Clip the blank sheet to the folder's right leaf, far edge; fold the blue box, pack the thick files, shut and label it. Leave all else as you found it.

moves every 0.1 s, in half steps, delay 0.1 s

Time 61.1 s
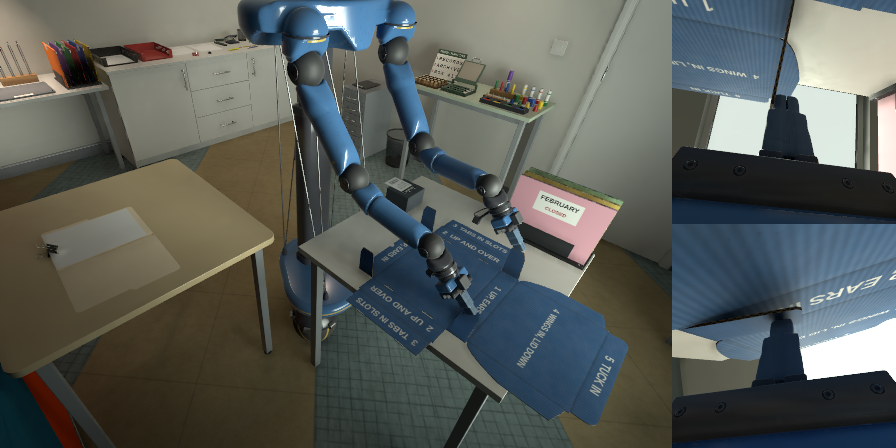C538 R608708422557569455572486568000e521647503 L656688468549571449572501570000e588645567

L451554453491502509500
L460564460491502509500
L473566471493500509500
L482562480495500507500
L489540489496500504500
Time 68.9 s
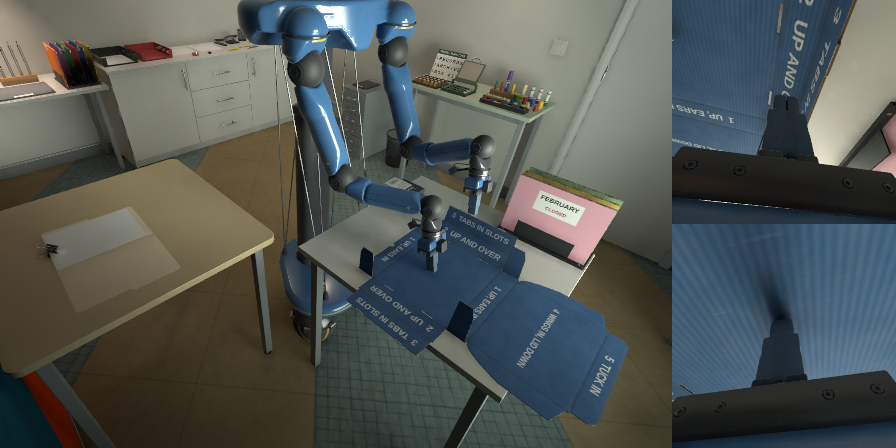C538 R590713470517597483572500570000e513658523 L628681509505597476575512565000e583656583

R455462430 L461500456512580479540
R451456431 L457500456512580481540
R447462431 L453508455510576483531
R445470429 L451518455511572487530
R440482424498500504500 L445530451513568493500
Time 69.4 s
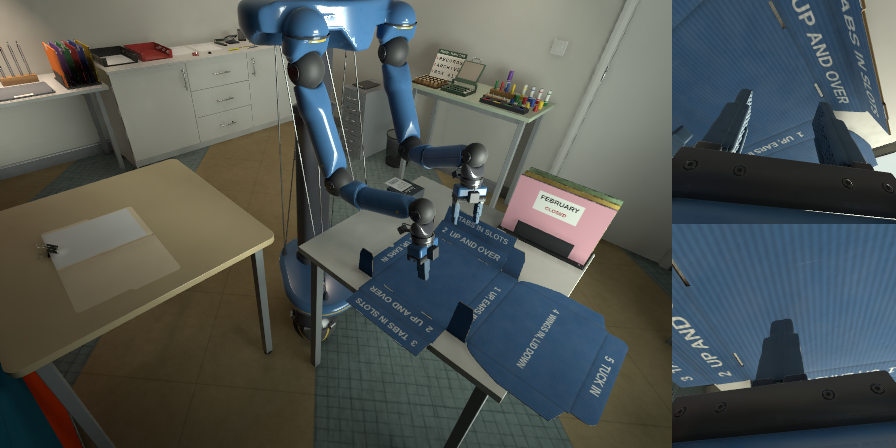C538 R576704451517597483572500570000e510658517 L616682497506598483600493497070e580652575

R435492418 L438540446514564497509
R429502413498500504500 L432548443514560499500
R425508413499502506500 L430554443514554501506
R423512415499502506500 L432556449514548503500
R425516417498500504500 L441556456512540503500
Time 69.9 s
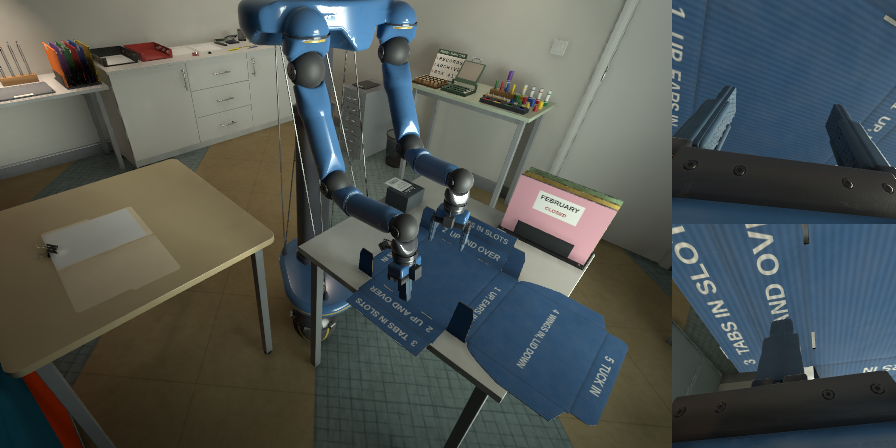C538 R557703428513598482572503569000e506655506 L598695481502600495581496442092e576645563

R432522425498500504500 L458556466506526503500
R437528436496500504500 L475556474502514502500
R451530453 L488552483
R465528467 L495548490
R482524484 L498542498
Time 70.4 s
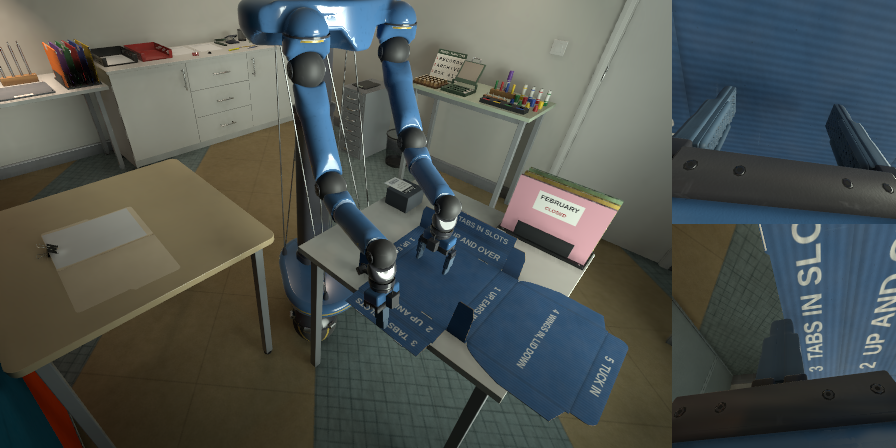C538 R540711410510598481572506570000e502650495 L590711474500600500569500428092e573633550

R496520496 L498536500
R507512507 L498526502
R515506511
R513504505
R511502505
